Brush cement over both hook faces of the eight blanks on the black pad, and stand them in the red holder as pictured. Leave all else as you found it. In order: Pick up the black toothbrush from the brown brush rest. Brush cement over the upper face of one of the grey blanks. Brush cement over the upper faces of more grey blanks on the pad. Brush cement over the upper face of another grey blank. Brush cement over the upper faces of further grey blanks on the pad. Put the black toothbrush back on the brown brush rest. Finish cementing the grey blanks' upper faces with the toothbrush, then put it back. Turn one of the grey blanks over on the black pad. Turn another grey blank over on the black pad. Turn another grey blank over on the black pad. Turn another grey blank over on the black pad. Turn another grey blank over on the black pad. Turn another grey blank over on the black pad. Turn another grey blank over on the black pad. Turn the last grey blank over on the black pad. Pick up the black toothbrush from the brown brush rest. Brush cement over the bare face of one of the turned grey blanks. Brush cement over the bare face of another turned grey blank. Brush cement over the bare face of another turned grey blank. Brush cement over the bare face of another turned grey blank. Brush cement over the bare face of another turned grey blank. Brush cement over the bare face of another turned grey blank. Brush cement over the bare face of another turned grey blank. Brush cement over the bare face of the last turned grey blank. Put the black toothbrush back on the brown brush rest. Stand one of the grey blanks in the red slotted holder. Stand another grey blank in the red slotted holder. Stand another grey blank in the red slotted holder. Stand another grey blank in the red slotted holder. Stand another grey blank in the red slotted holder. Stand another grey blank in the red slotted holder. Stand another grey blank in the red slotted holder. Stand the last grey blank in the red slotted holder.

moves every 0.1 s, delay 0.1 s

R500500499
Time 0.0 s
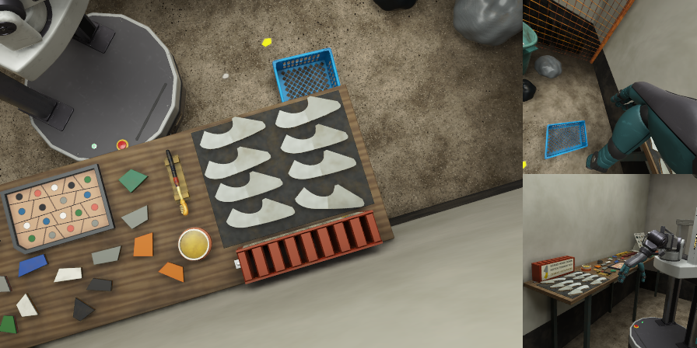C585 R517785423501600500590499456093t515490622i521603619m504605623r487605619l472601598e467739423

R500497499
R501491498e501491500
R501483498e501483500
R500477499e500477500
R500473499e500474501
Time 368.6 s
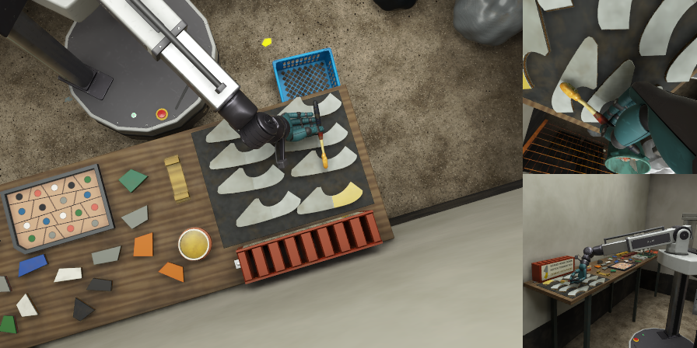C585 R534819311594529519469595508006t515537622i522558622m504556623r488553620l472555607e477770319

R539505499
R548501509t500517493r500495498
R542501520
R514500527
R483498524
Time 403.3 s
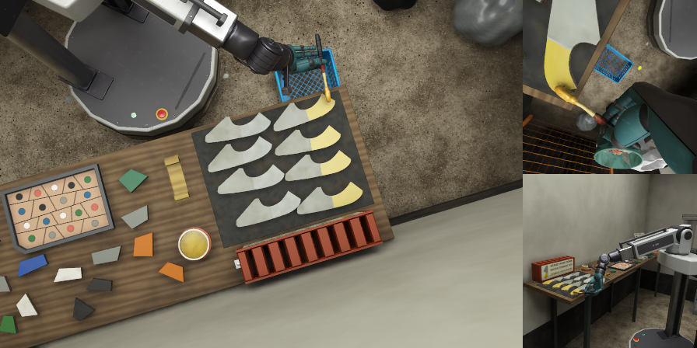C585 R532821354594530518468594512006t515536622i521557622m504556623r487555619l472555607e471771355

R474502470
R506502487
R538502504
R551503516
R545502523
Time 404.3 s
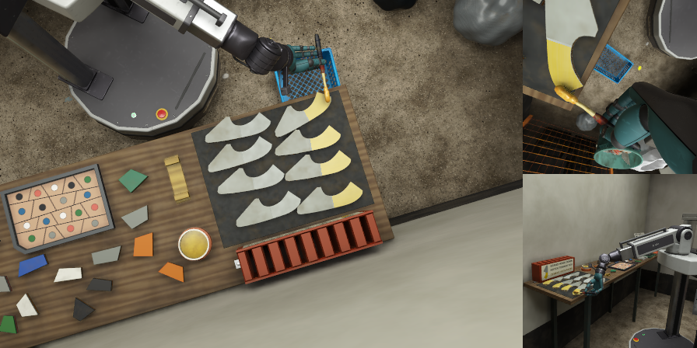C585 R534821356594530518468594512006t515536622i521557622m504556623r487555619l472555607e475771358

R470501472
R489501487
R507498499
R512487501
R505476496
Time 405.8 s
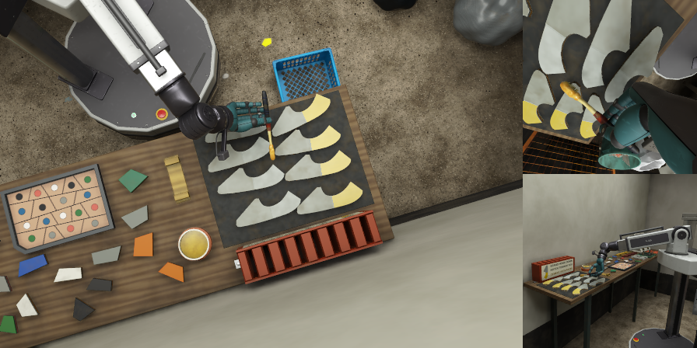C585 R498811313594530516468594514006t516537622i522559622m505556623r487554619l472555607e445763325

R468498461500502500500
R468498461
R468498462500501501500t500515494m500495497
R468498462500501501500
R468498462500502500500
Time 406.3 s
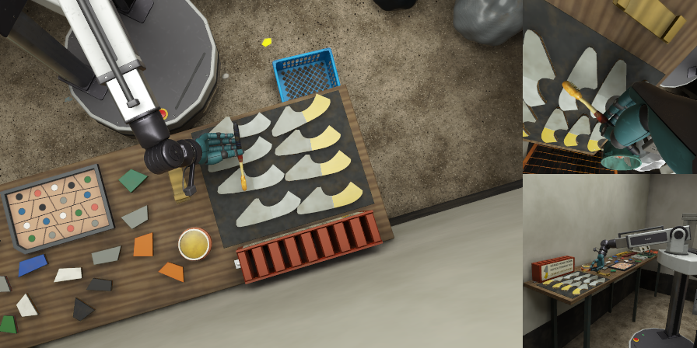C585 R479809293594530515468593516006t516537622i521560622m505556623r487553619l472555607e431762307

R468498461
R469498462500501500500
R468498462t499514495i500491498r501500500
R468498462501501501500
R470499463501502501500
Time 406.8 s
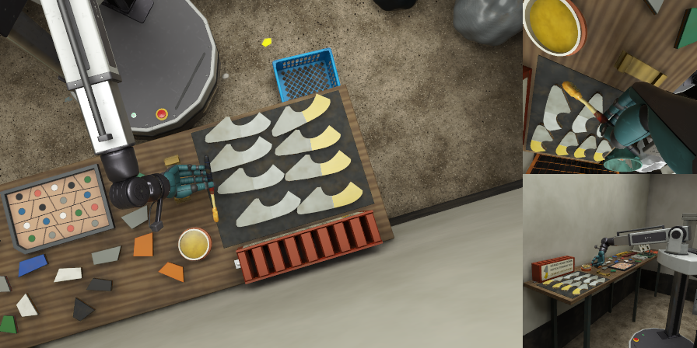C585 R461808272595529513469593517006t516537622i521560622m505556622r487553619l472555607e416762288

R474505466
R480512472t500516493i500494498
R490517481
R498518491
R500512497
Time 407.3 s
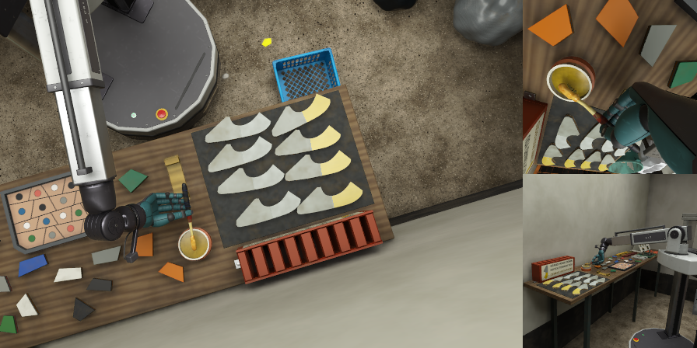C585 R448812255595530512468593518006t515536622i522558622m505556622r488554619l472555607e406766272

hold
hold
R502500500500501500500
hold
R501498500
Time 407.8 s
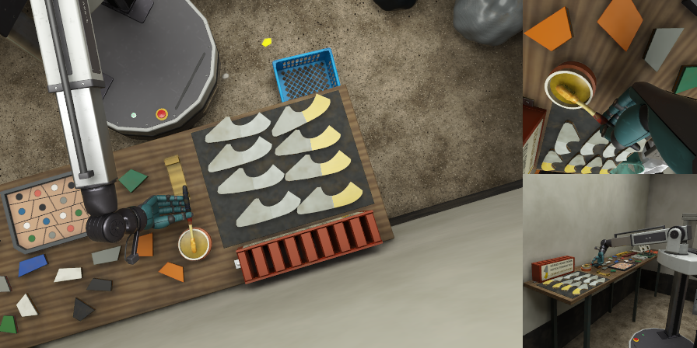C585 R448815254595530511468593518006t515536622i522558622m505556622r488555619l472555607e406768272

R501491502
R503483504
R516482510499499500500
R529487516499498500500
R539495519499498500500
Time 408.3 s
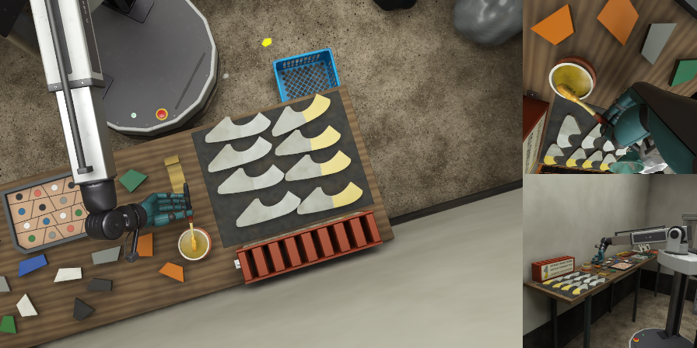C585 R451809257595530511468593518006t515536622i522558622m505556622r488555619l472555607e408763274

R543502519499497500500
R544505520499497500500
R543505520499497500500
R543505520499498500500
R543506519499498499500
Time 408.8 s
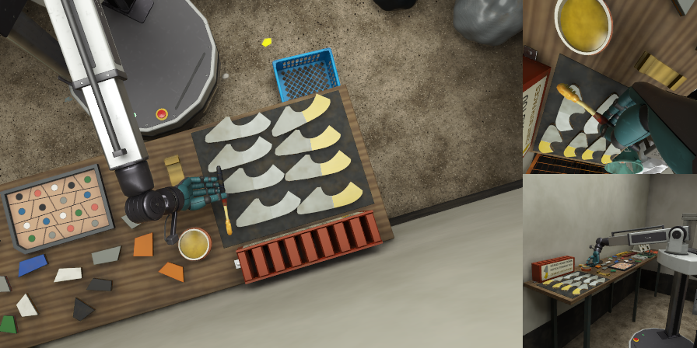C585 R476810269594530516467593514006t515536622i522558622m505556622r488555619l472555607e431764285

R542509519499498499500
R538512517
R529511513500499500500
R520508509t502516494m500495498r500497499
R510504504
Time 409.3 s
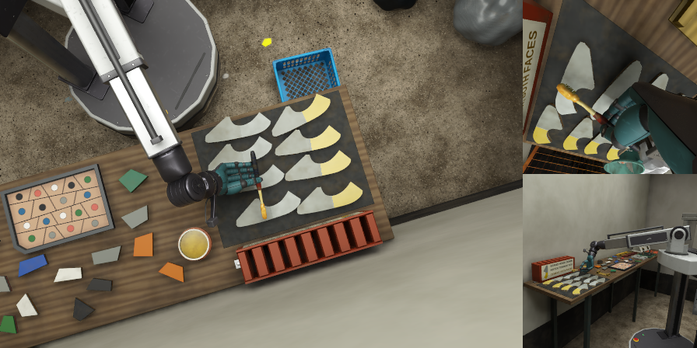C585 R495815278594530518468594512006t515536622i522558622m505556622r488555619l472555607e446768291

hold
hold
hold
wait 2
R501501501
hold
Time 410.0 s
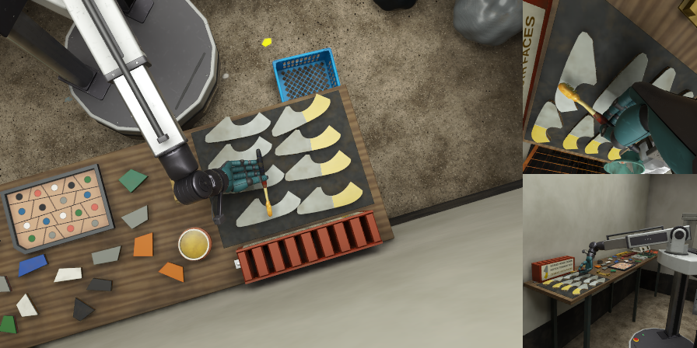C585 R497816279594530518468594512006t516536622i522558622m504556622r488554619l472555607e447769291

R500500500
hold
hold
R500510500500500499500
R503519500499499498500
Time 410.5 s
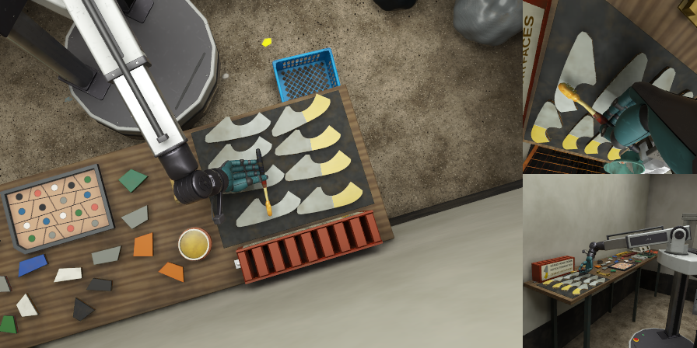C585 R496817279594529518468594512006t516536622i522558622m504556622r488554619l472555607e446770291

R520515500
R537505503
R545501514
R540501526
R511500529
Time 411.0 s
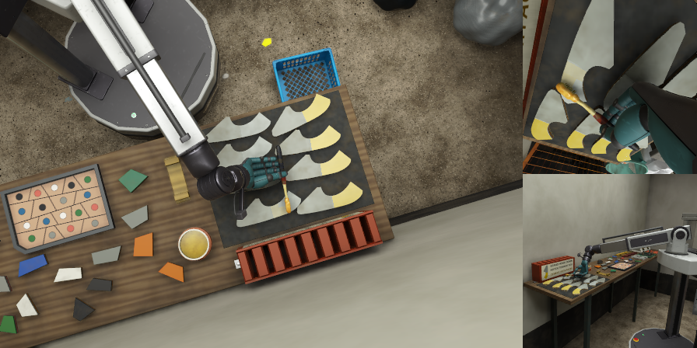C585 R512821283594528519469595511006t515536622i522557622m504556623r487555619l472555607e457774293

R479498522
R466497496
R466498470
R469500462
R477502468
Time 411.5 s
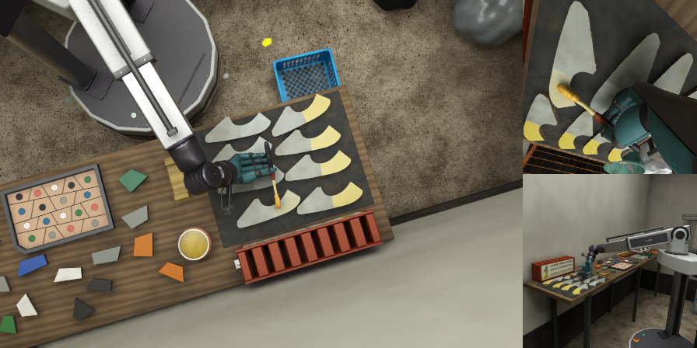C585 R500820282594528519470595511006t515536622i522558622m504556623r488554619l472555607e450773296

R507502487
R537502508
R548502523
R541501530
R511500530
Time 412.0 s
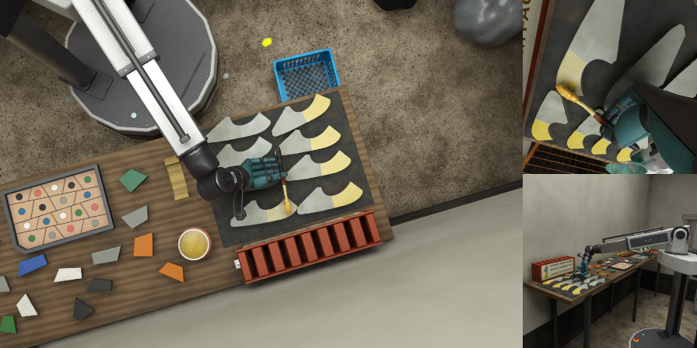C585 R513821284594528519469595511006t515536622i522557622m504556623r487555619l472555607e460774296

R480498522
R466497496
R465498470
R469500461
R477502467
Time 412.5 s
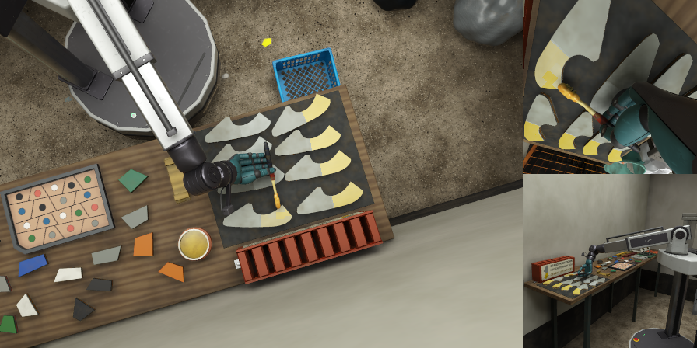C585 R500820281594528519470595511006t515536622i522558622m504556622r488554619l472555607e450773296

R507502488
R534502507
R531502511
hold
R501500500
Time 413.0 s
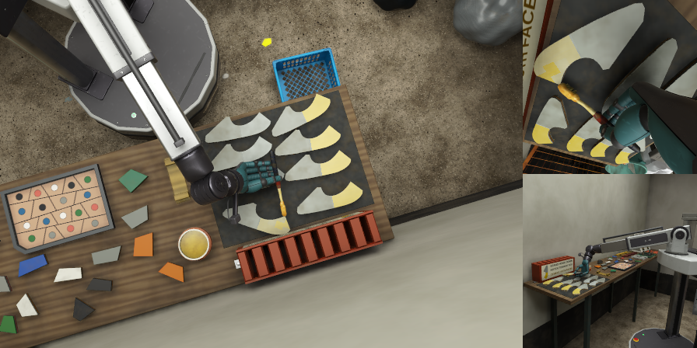C585 R506821279594528519469595511006t516536622i522558622m504556622r488554619l472555607e454774290

hold
R500498500
R499491501500501500500
R497484500500504500500
R491487495500509500500
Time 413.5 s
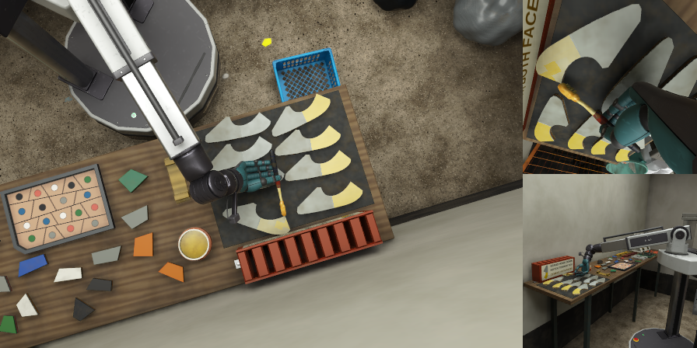C585 R505817278595528516470595512006t516536622i522558622m504556622r488554619l472555607e453771292

R486494490500514500500
R484498488500517500500
R484499488500518500500
R487500490500514500500
R491500493500510500500
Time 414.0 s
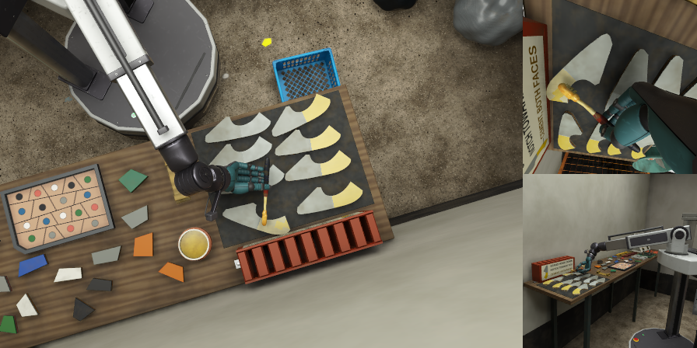C585 R498816272596528491474595519006t516536622i522558622m504556622r488554619l472555607e446769296

R496500496
R500500498500502501500
R501500499
hold
R501502500
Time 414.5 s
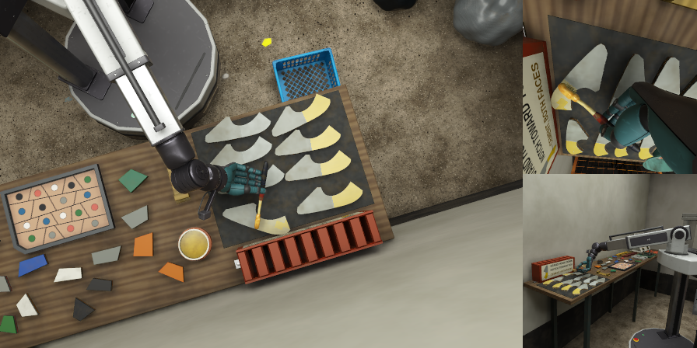C585 R496816271595529485475594521006t516536622i522558622m504556622r488554619l472555607e445769297

R502511500500500501500
R506518499500500502500t500517493i499494498
R519514491500500502500
R531506485
R541502491
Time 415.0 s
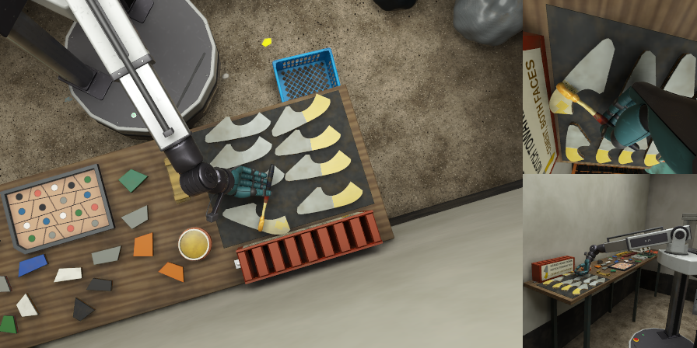C585 R501821268594531485473594521006t515536622i522558622m504557623r487555619l472555607e448773296

R541501502
R526500515
R504499521
R477498510
R458498496
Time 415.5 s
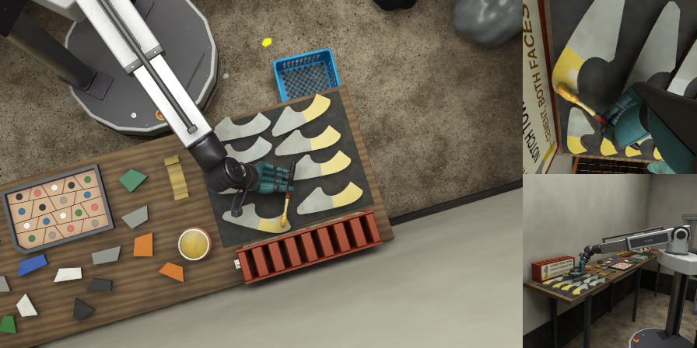C585 R510821272594531484473594521006t515536622i522558622m504557623r487555619l472555607e458773298

R454500493
R465501495
R499501490
R532501485
R547502491
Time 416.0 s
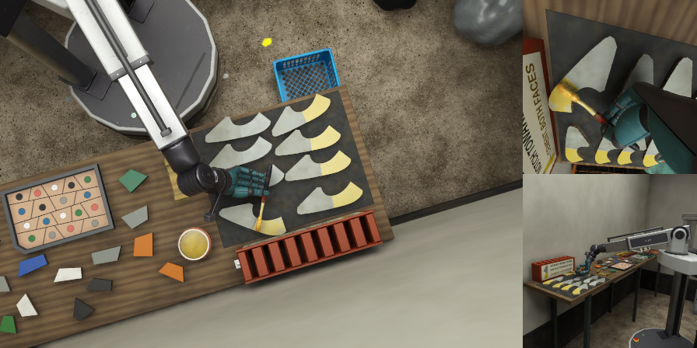C585 R500821268594530485473594521006t515536622i522558622m504557623r487555619l472555607e447773296

R545502502
R526500515t502516493r501496498
R504499521
R477499511
R458499496
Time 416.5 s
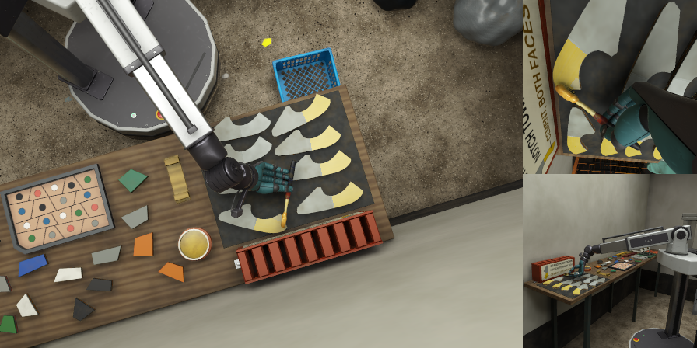C585 R510821273594531484473594521006t515536622i522558622m504557623r488555619l472555607e458773298

R453499493
R464500495r500497499
R499501490
R533502485
R547503491
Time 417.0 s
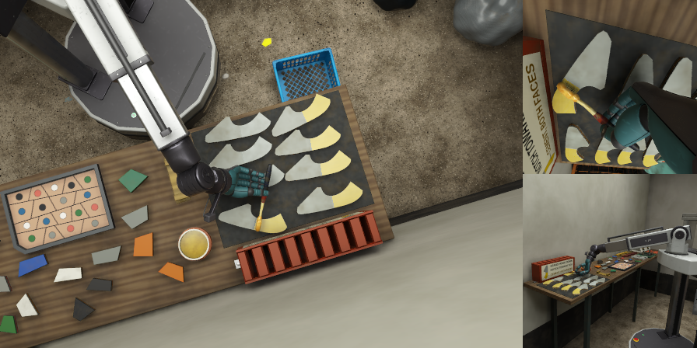C585 R500821268594530485473594521006t515537622i522558622m504557623r488555619l472555607e447773296

R545502502
R527500515
R504499521
R477498510
R458498496
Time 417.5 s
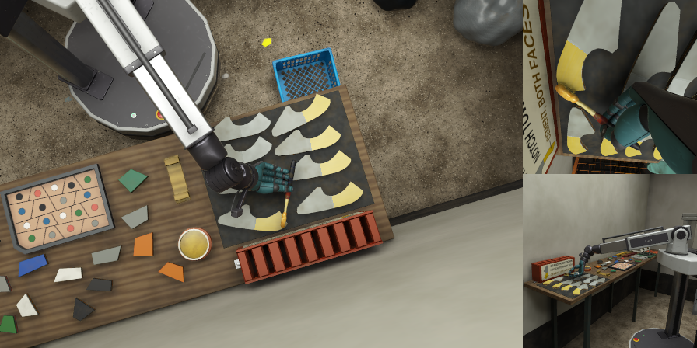C585 R513821273594531484473594521006t515536622i522558622m504557623r487555619l472555607e461773297

R457499494
R466498498
R476488500
R480478499
R474478495
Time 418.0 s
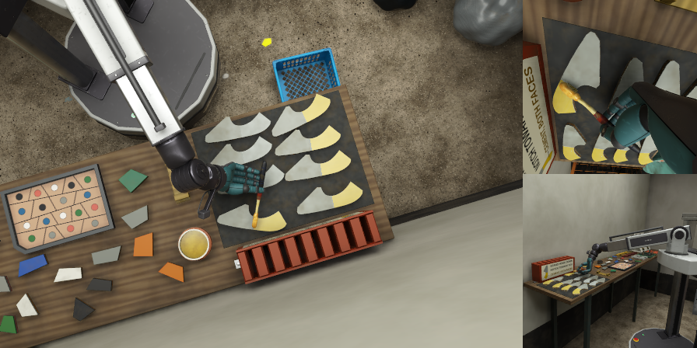C585 R494817271594531485473594521006t516537622i522559622m504556623r488554619l472555607e444770298

R464483491
R458487488500499500500
R457490487
R456492485500496500500
R457494484501493500500
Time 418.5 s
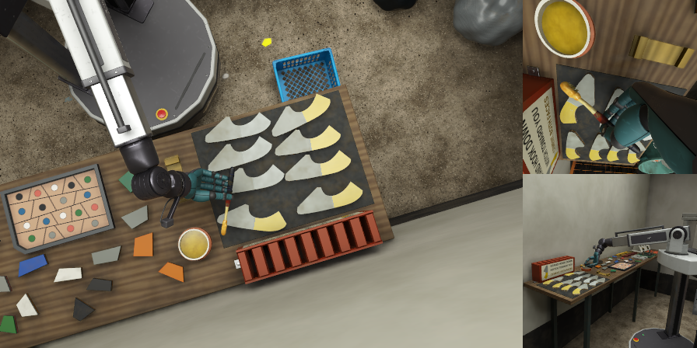C585 R472809266594531486472594520006t516537622i522559622m504556623r488554619l472555607e427762295

R458496482501489500500
R461499482502487500500
R467507482502487500500
R476514484501489500500
R488518488501494501500
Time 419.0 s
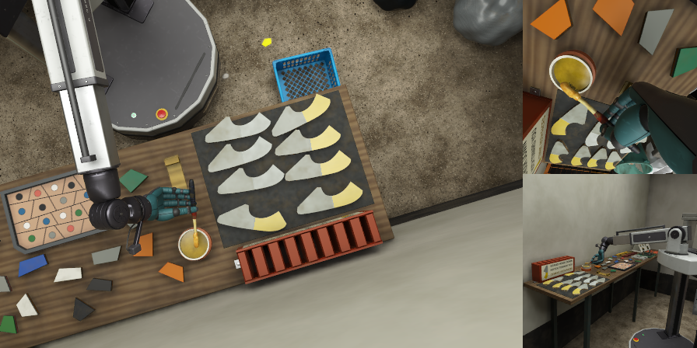C585 R451809257595530507469594517006t516537622i522559622m504556623r488554619l472555607e409762279

R497517493500498501500t501515495i499492498
R501510497
R501503499500500500500
hold
hold
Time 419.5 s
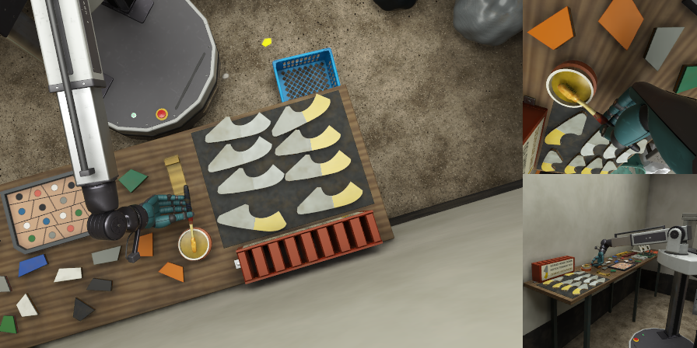C585 R448815255595531511468593516006t515536622i521558622m504556623r488555619l472555607e406768273

hold
hold
R502500500
hold
R502500500
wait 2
R500491502t501516493r500498499
R502482506
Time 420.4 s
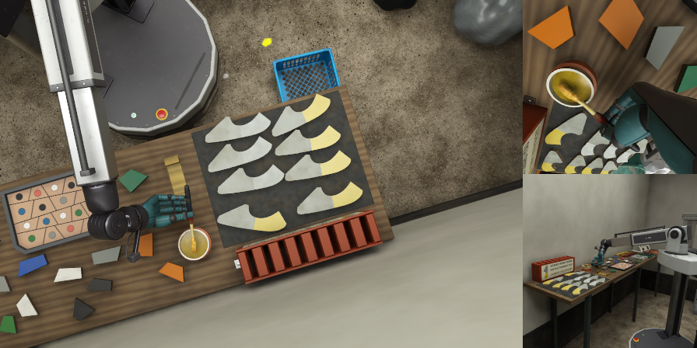C585 R449815255595531511468593516006t515536622i521558622m504556623r488554619l472555607e406767273

R511483517500499500500
R522489528500498500500
R530496534499497500500
R532502536499497500500
R533504536499497500500
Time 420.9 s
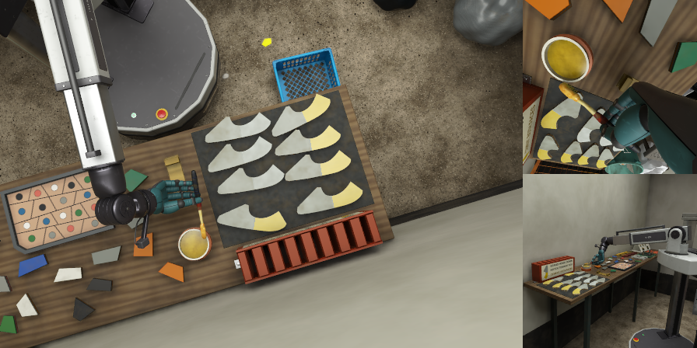C585 R457808266594531513467593514006t515537622i521558622m504556623r487554619l472555607e413762283

R533505536499497500500
R532505536499497500500
R532506535499497500500
R532509535
R529511532500499500500
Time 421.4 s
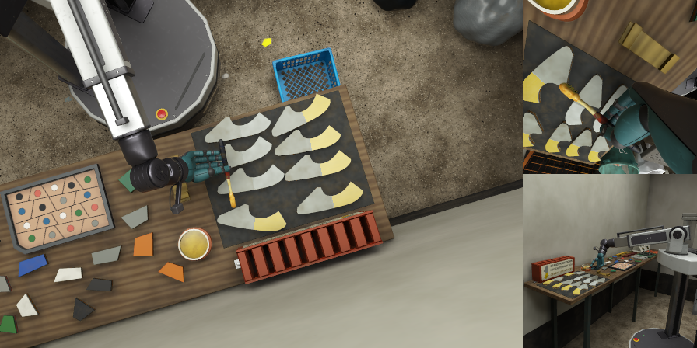C585 R476812288593531517467594510006t515537622i521558622m504556623r487554619l472555607e430764304

R522511525500499500500t500516494r501500500
R516509516
R508505507
R503502502
hold
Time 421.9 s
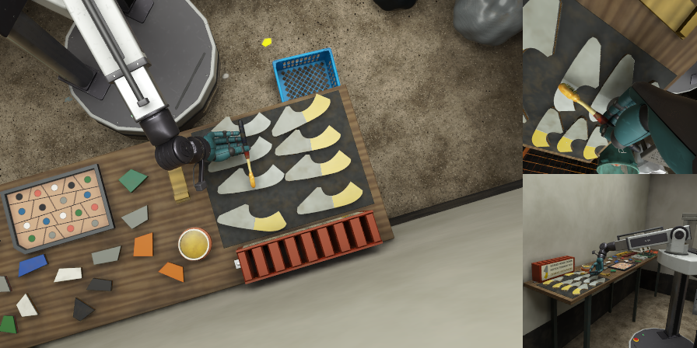C585 R485816298593531518467594510006t515537622i521558622m504556623r488555619l472555607e436767311

hold
R500511500499500500500
R503519500498500501500
R520514499
R538505501
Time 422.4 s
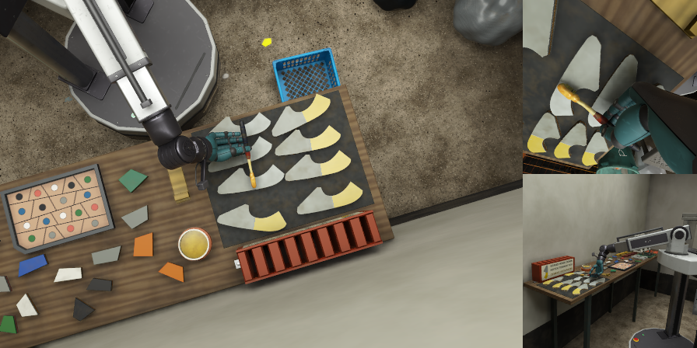C585 R487821298593532518466594508006t515537622i521558622m504557623r488556619l472555607e437771311

R546501510
R543501520
R515500525
R485499522
R467498500
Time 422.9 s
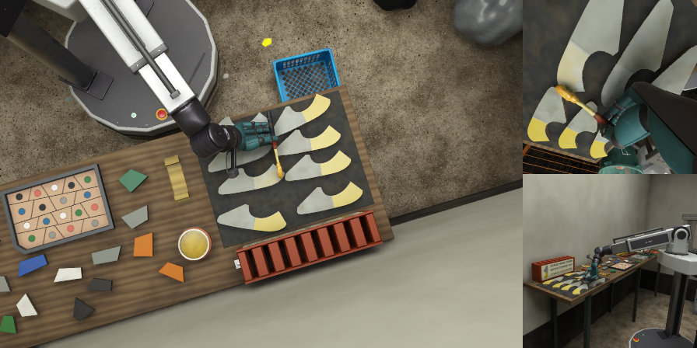C585 R502821306593532517466594508006t514536622i521558622m504557623r488556619l472555607e452772317

R462498475
R463499467
R470501473
R502502488
R537502503500500500500t502516493i500494498r500498499
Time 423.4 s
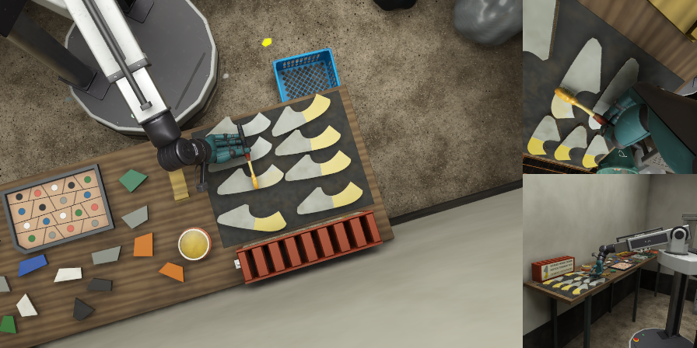C585 R485821296593532518466594508006t514536622i521558622m504557623r488556619l472555607e436771310

R551502516
R545501523
R516500526
R486499522
R468498499
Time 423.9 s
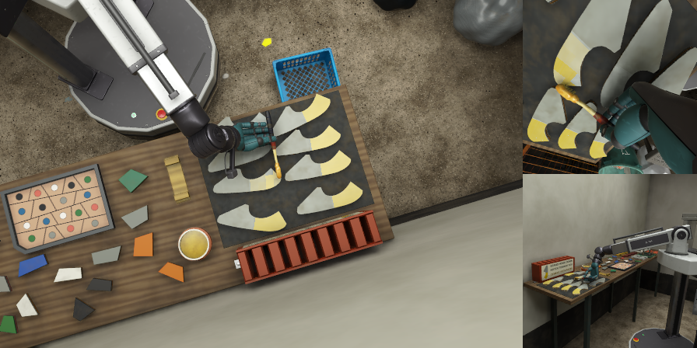C585 R500821307593532518466594508006t515537622i522558622m504557623r488556619l472555607e448771319

R463498474
R464499468
R471501475
R504502490
R535502502
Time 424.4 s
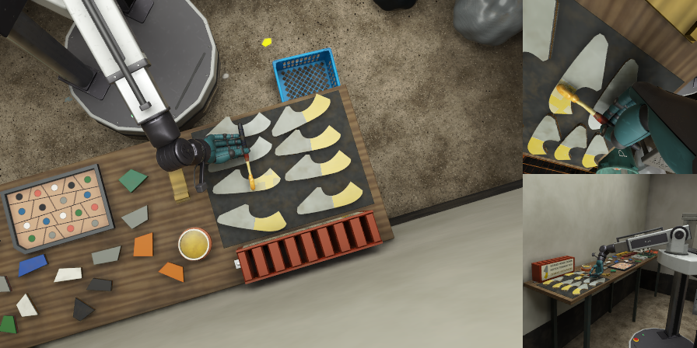C585 R486821296593532518467594508006t515537622i522558622m504557623r488556619l472555607e437772310

R532501505
R512501502
R502500500
hold
R503500501
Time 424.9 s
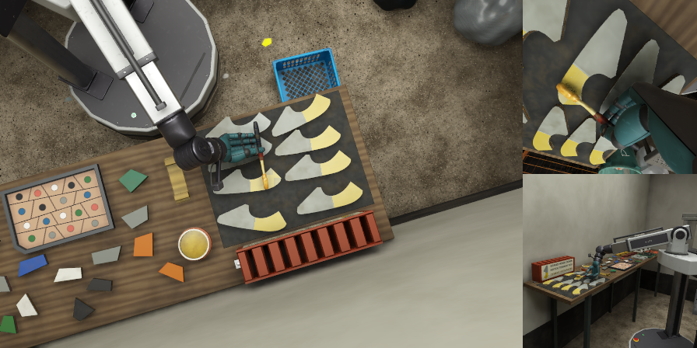C585 R495821297593532518466594508006t515537622i522558622m504557623r488556619l472555607e444772310

R517501505
R526502511t503516494m500493497r500499500
R510501519
R485499522
R468497501r500497499
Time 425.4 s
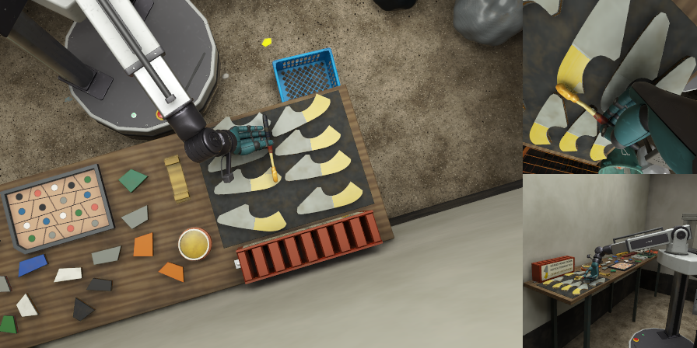C585 R498821305593532518466594508006t515537622i522558622m504557623r488556619l472555607e447772317

R461498477
R460500470
R468501476
R502501488
R538502500
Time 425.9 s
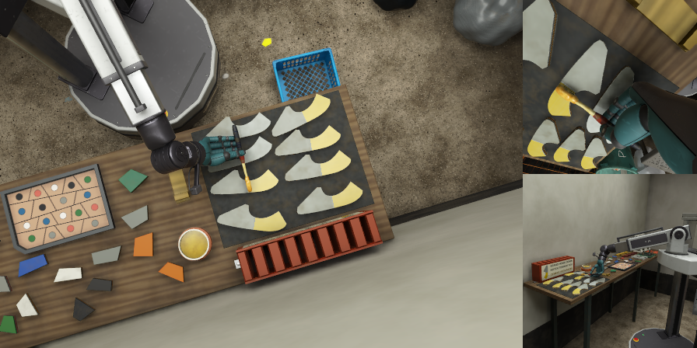C585 R481821294593532518467594508006t515537622i522558622m504557623r488556619l472555607e433771309

R553503512
R547502520
R517500525
R486498523
R468498501
